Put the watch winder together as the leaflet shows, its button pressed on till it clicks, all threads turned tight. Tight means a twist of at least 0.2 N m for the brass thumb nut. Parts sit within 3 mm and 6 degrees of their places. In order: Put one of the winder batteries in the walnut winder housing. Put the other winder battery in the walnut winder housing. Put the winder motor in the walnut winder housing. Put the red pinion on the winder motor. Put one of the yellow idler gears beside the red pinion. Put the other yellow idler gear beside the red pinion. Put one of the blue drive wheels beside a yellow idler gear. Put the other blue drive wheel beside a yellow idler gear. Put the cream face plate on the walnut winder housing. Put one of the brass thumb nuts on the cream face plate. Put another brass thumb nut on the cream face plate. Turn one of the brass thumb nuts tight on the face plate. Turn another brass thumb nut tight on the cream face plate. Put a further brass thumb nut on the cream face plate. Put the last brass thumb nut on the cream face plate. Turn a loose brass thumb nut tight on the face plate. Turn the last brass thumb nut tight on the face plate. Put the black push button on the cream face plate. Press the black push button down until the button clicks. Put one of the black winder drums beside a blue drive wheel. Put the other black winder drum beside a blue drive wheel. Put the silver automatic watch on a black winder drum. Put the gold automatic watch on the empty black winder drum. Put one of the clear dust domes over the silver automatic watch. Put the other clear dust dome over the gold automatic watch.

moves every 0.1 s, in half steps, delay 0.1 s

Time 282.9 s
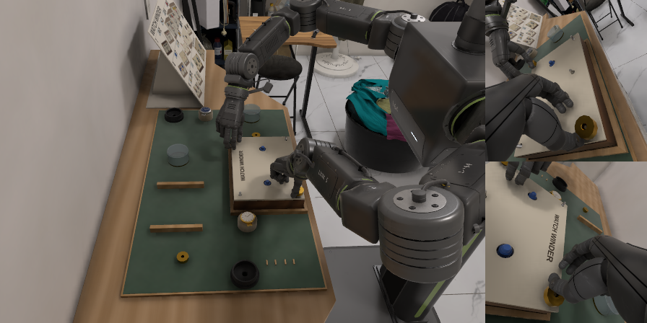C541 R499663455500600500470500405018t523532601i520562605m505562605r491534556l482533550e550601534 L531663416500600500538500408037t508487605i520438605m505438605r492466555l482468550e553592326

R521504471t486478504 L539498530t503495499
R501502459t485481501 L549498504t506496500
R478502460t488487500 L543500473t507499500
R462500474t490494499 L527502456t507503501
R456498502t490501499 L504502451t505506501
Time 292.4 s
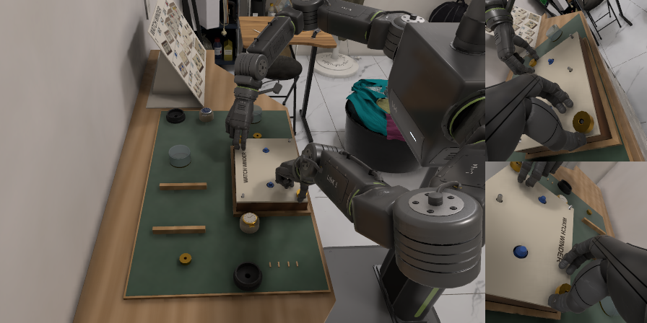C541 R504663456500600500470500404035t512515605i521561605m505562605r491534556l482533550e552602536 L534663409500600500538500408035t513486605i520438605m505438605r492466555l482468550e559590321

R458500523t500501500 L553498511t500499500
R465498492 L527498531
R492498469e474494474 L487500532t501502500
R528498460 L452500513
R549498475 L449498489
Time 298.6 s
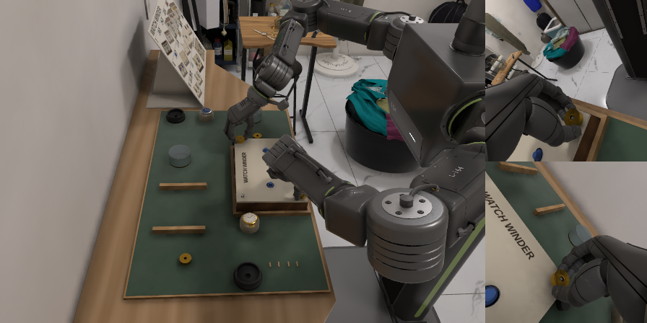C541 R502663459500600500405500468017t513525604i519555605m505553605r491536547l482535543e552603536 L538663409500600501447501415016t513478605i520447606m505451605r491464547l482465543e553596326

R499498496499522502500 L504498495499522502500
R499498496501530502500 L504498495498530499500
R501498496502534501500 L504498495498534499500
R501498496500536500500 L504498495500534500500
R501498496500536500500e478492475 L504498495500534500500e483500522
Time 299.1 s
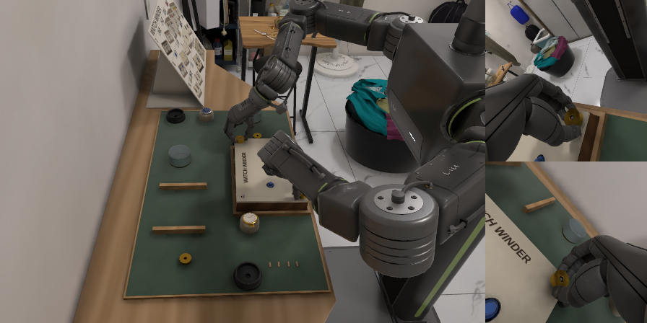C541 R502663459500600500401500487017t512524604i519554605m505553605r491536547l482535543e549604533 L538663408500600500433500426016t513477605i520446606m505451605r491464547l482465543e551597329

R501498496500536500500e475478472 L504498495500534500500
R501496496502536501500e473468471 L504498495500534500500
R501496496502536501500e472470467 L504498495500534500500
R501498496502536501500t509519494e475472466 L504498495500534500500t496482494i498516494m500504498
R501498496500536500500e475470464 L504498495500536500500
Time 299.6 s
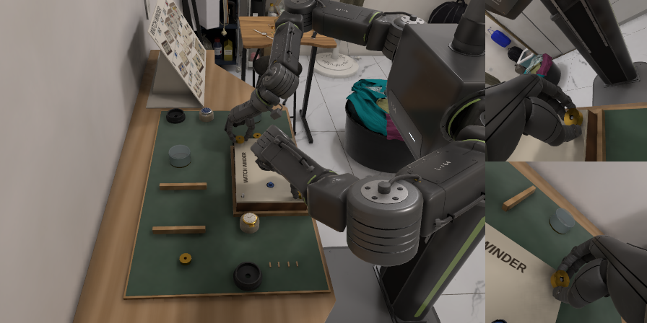C541 R502663459500600500401500512017t511524604i519554604m505553605r491536547l482535543e545599527 L538663408500600500418500443016t513477605i521446606m504451605r491464547l482465543e548597334

R501498496500536500500e476466462 L503498497500536500500e482490528
R501498496500536500500e475456455 L503498497500536500500e481478530
R499496496500536500500e475448451 L502498494499532502500t503483495i496517494m501505498e485472531
R501496496502538501500t511520493e477444450 L502498492499522502500
R501496498502536501500e480450448
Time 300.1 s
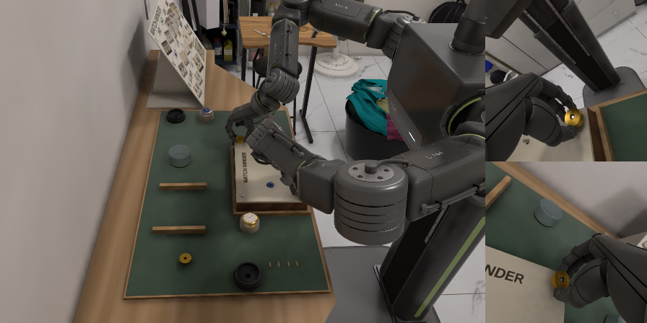C541 R502663459500600499407500536017t509524604i519554604m505554605r491536547l482535543e540590519 L538663409500600500407500463012t509474604i521446606m505453604r491464547l482465543e544594339

R501498498502526501500 L503498490500506500500
Rt513520493m499493497 Lt504483495i496519493m500503499
hold
hold
Ri498490497m500497499
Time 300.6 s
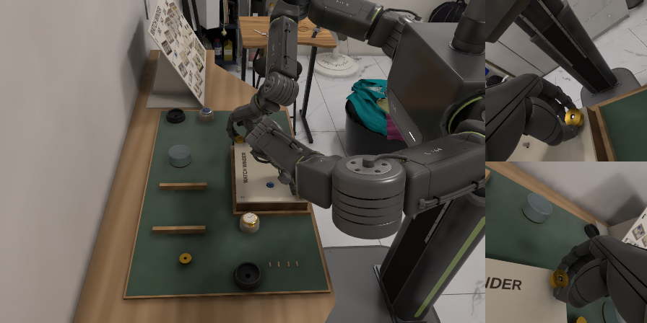C541 R502663460500600500411500546015t512525604i519556605m504549603r491536547l482535543e538586515 L538663409500600500406500465013t509475604i520446606m504453605r491464547l482465543e544594340

Rm501500500 Lt505482494
R498496493t506509497i499495498m500501500e498490491 Lt503491497i498510497m500501499
Rt499500500i501500500m499500500e499482489 L502498492t499500500i500501500m500499500
R498494493t500499500i500501500m499500500 L502496492t500501500i500499500
Rt501499500i500502500m500501500e499480489 L502494492t500501500i500499500m500498500
R502486494t502499500i500502500m500502500e501472488 L498486491500498500500t500502500i500499500m500498500
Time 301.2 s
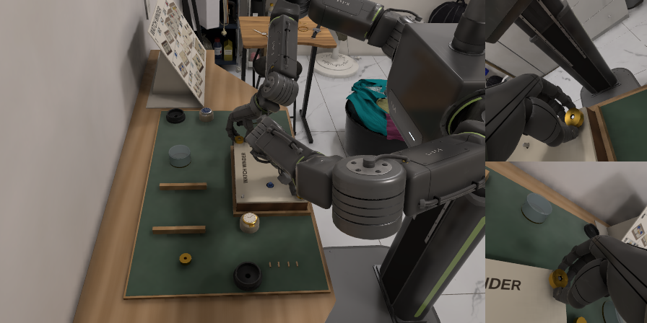C541 R502663459500600500411500546019t509522604i519557605m504550603r491536547l482535543e538584513 L538663409500600500406500465016t509476604i521444607m504452605r491464547l482465543e544594340

R503476497500496500500t502499500i500503500m500503500e505458489 L493472488500494500500t500503500i500498500m500497500e507476496
R508470502500488500500t503492500i500508501m501511501r500499503l500500502e514456502 L478466477500484500500t501508500i499493498m501488499r500500501l500500502e509462490
R513472512500474500500i500506501m501513501l500499503e524464526 L454470464500470500500t503509500i499491498m501485498r500503503l500501503e516466482
R519480522500464500500t501494500i500503500m501509501r500498506l501498505e531484551 L432480455500458500500t503506501i499494499m502488498r500502505l500502505e517482476
R521486529500458500500t500498500l500499503e537498565 L420488454500454500500t502502500i500498500m501495500r500501503
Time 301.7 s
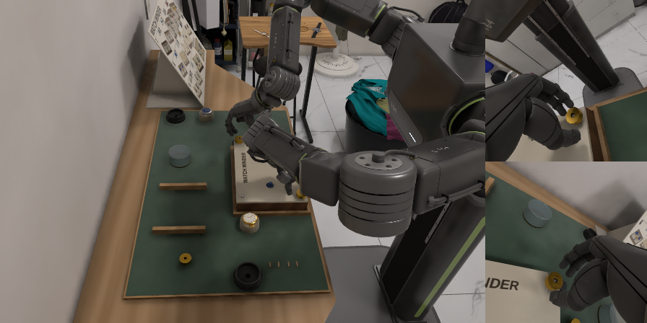C541 R503659460500600500407500538036t513515604i519564606m505563605r491535549l482534545e542576516 L533658404500600501411500455036t511485604i520435605m504437605r492466549l482466545e547589337

R524492532500456500500r500500503l500500503e542506572 L416494453499452502500t501500500i500501500m501501501r500500502l500500503
R526494532500454500500t500501500r500500502l500500502e545514573 L416496451498452501500r500500502l501500501
R527496531500454500500e549522575 L419498450499450502500m500502500l501500501
R527498531500454500500r500500502l501500501e554536578 L419498448499450502500r500500502l501500501
R526500532500454500500l501500501e558544573 L417500449499450502500r500500502l500500501
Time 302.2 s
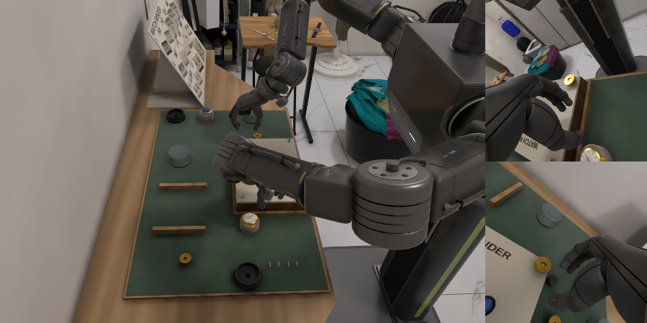C541 R507657466500600500400500506037t513515604i519563605m505564605r491534554l482533549e551579532 L515657395500600500432500427037t512485604i520435605m505435605r492466553l482467549e549590332

R524504532500454500500e561546572 L417498449499452502500l500500501
R524508532500454500500e560546565 L417498449499452502500e500524500
R523512529499456502500e561546557 L417498449499452502500e495522503
R521518527499456502500e557544548 L417500449500452500500e493518508
R518522524500454500500e551542540 L419500450500450500500
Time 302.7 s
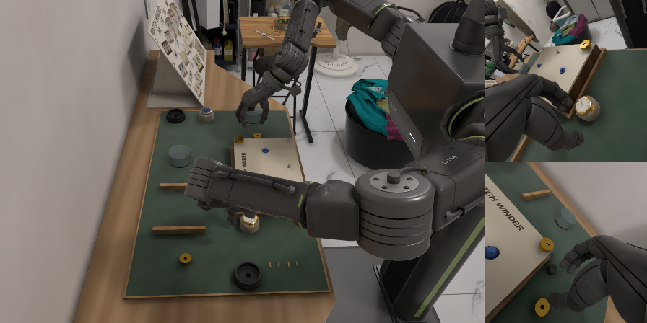C541 R512659473500600500404500473037t513515604i519563605m505564605r491534555l482533550e565589545 L497657384500600500461500408037t512485604i520435605m505436605r492466555l482467550e549593332

R517528520500454500500e543540531 L419502450499450502500
R514532517500454500500e530532519 L418508451498450501500
R509534511500456500500e521528514 L420518452498452501500
R506536508500456500500e507522504 L423530455499452502500
R503530503500464500500e501518502 L438544461499454502500e482550526
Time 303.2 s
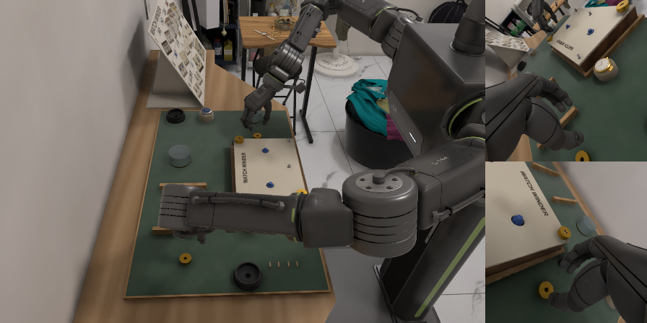C541 R515665476500600500417500444037t513515604i519563605m505564605r491534555l482533550e571596550 L480659374501600500496500400037t512485604i520435605m505436605r492466555l482467550e545598337

L456554473499458502500e491550516
L475550485499468502500e500542506
R502500501499496502500 Le501526502
hold
L502504501
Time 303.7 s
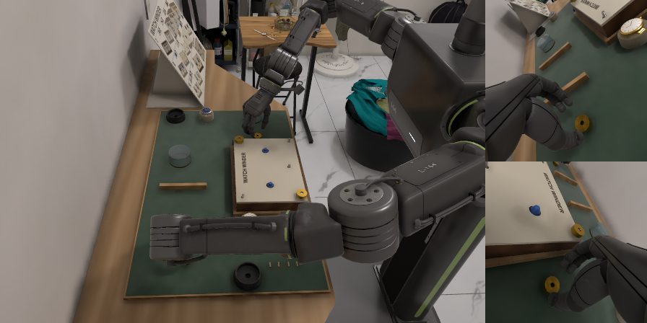C541 R515668477500600500426500433037t513515604i519563605m505564605r491534555l482533550e572597550 L472668369500600500520500402037t512485604i520435605m505436605r492466555l482467550e545605338

hold
hold
R504506499 L506506502
R507512498 L508512502
R506522500 L508522502
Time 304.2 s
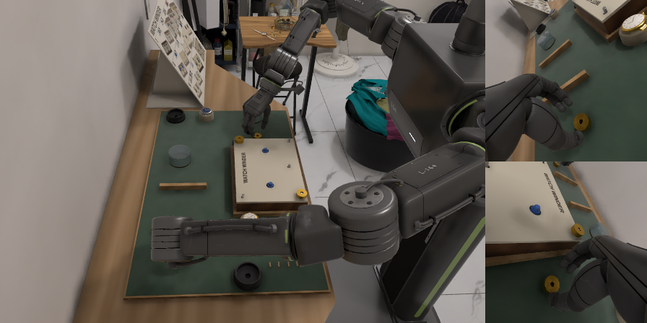C541 R515669477500600499426499433037t513515604i519563605m505564605r491534555l482533550e572597550 L472669369500600500520500402037t512485604i520435605m505436605r492466555l482467550e545605338

R504526499 L506528502
R502524499 L504526499
R502518499 L502520499
R502510501
R502504501
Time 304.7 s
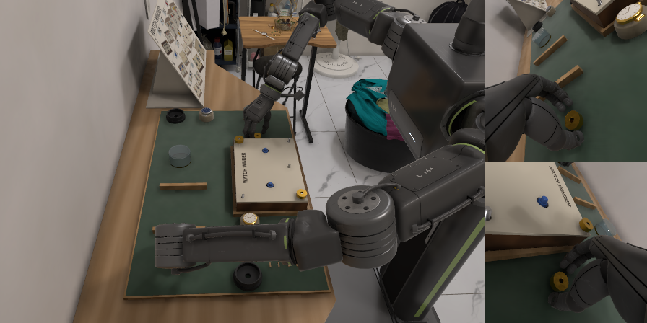C541 R515674477500600500426499433037t513515604i519563605m505564605r491534555l482533550e571599550 L472674369500600500520500402037t512485604i520435605m505436605r492466555l482467550e545608339

hold
hold
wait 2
Rt500505500i501496500m500496500 Lt500495500i500505500m500505500
hold
Ri500496500m500496500 Li500505500m500505500
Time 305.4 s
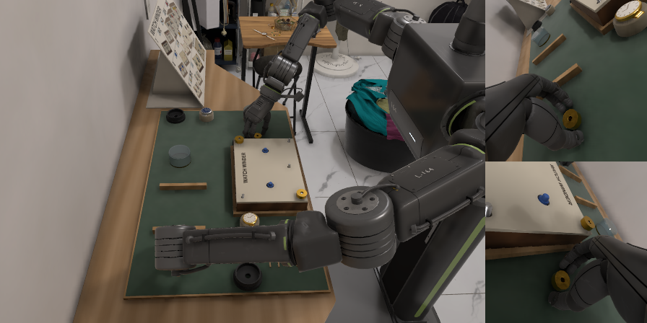C541 R515674477500600500426499433031t513518604i520561605m505561605r491534555l482533550e570599550 L472674369500600500520500402031t512482604i520439605m505439605r492466555l482467550e545608339

Rt500504500i500496500m500496500 Lt500496500i500505500m500505500
Ri500496500m500496500 Lt500496500i500504500m500505500
Rt500504500i500496500m500496500 Lt500496500i500505500m500505500
Rt500504500i500496500m500496500 Lt500496500i500505500m500505500
Rt500504500i500496500m500496500 Lt500501500i500505500m500505500
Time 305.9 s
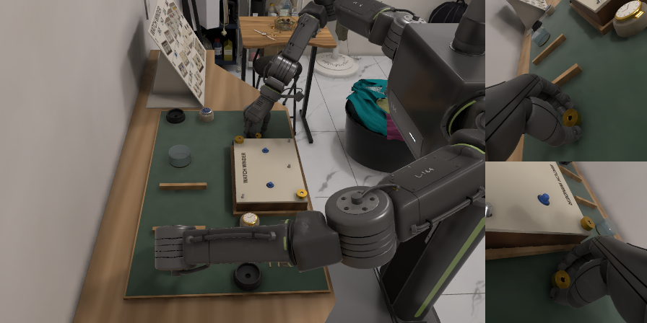C541 R515674477500600500426499433022t513522604i520556605m505556605r491534555l482533550e570599550 L472674369500600500520500402021t512478605i520445605m505445605r492466555l482467550e545608339

Rt500501500i499500500m501500500 Lt501496499i500501499m500501499
Rt500505498i499499499m500499499r500500499 Lt501491498i499501499m500501499r500500498l500500498
Rt501508498i499498499m500498499r500500498l500500498 Lt501490498l501500498
Ri500497499 Lt501491498i499504499m500503499r500500498
Ri500496499m500496499r500500498 Lm500504499r500500498l501500498
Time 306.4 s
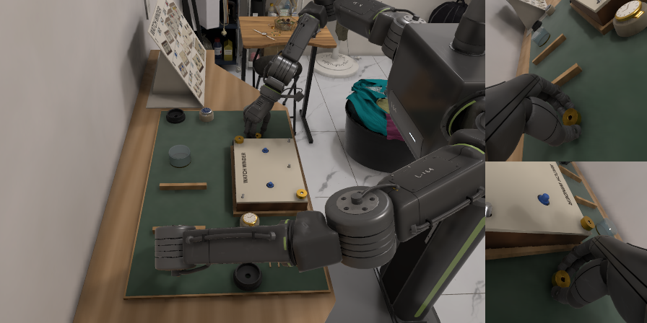C541 R515674477500600500426499433020t513524604i520556605m505556605r491534553l482533548e570599550 L472674369500600500520500402019t513477604i520445605m505446605r492466553l483467548e545608339

Rr500500498l501500498 Lt500493498r500500498
Rr500500498 Lr500500498l500500498
Rr500500498l501501498
Lr500500498l500500498
Rr500500498l500500498
R502496499 L504496501500498500500
R502484499502494501500 L504480501500494500500
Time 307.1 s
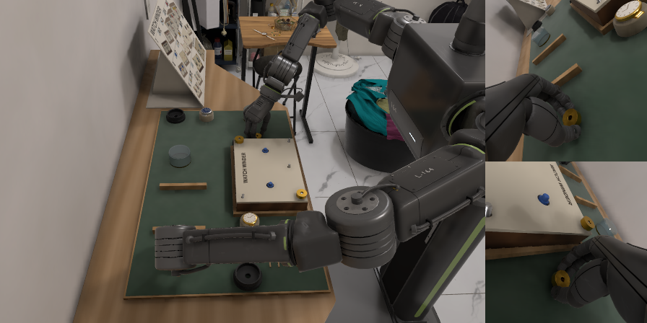C541 R515674477500600500426499433019t513523604i520555605m505555605r492534550l482533545e570599550 L472674369500600500521500402019t513477604i520445605m505446605r492467550l482467545e545608339

R502470499502486501500r500501499l500501499e507496504 L504460501500486500500
R504460499500474500500 L508438507500476500500
R505456497500464500500 L516428515500466500500
R506454495500456500500 L527426529500460500500
R508454494500454500500 L536434540500456500500
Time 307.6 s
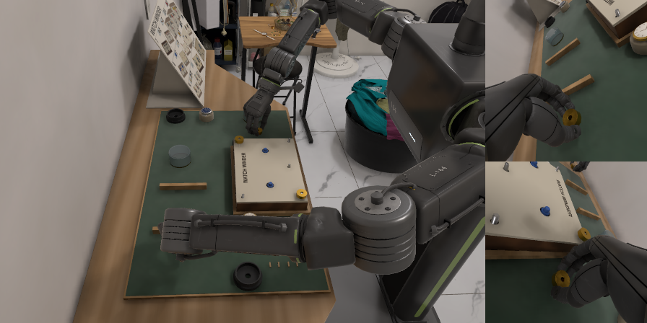C541 R516667476500600500439500420019t513523604i520555605m505555605r492535549l482534544e572597551 L474663371500600499538499407019t513477604i520445605m505446605r492467549l482467545e550599331

R511456491500454500500 L546448551502456501500
R515456490500454500500 L552460559502456501500
R521460485500452500500 L556474564502456499500
R524464482498452499500 L558484567502454499500e511432505
R527470479498452499500 L560492567502454499500e504438516
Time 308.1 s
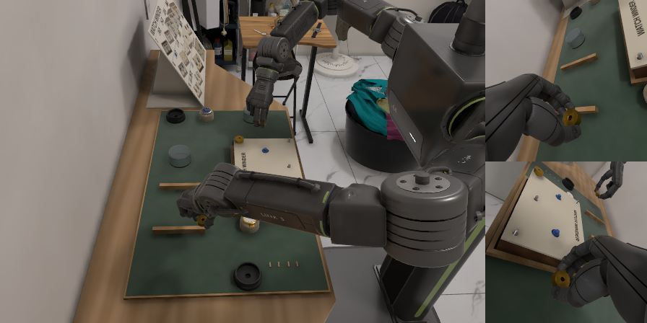C541 R519658474500600500470500405019t513523604i520555605m505555605r492535549l482534544e572595550 L484655383500600499565500424019t513477604i520445605m505446605r492467549l482467545e555584326

R530476475500454500500 L560496567502456499500e498452520
R535482473500454500500 L559498569502456499500e493476519
R535488473500454500500 L559502569501456498500e489508509
R537494471500454500500 L555502568500454500500e484532506
R536498471500454500500 L553506563501454502500e477534516
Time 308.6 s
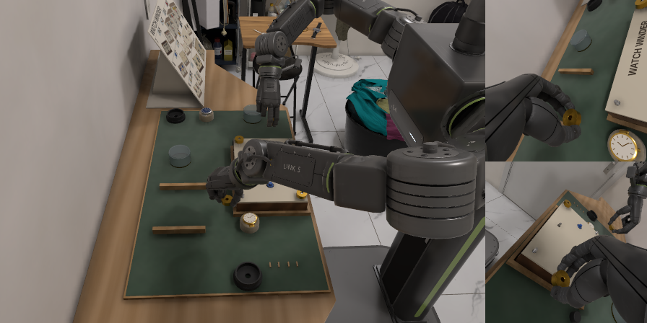C541 R525655469499600500503500400019t513523604i520555605m505555605r492535549l482534544e568594548 L497656397501600499586498448019t513477604i520445605m505446605r492467549l482467545e554580329

R537500471500454500500 L545512555501458502500
R537502471500454500500e467494478 L537518544501466502500
R537504471500454500500 L525514528501478502500
R535508473500454500500 L513508514502488501500
R532514474501454498500 L505502504
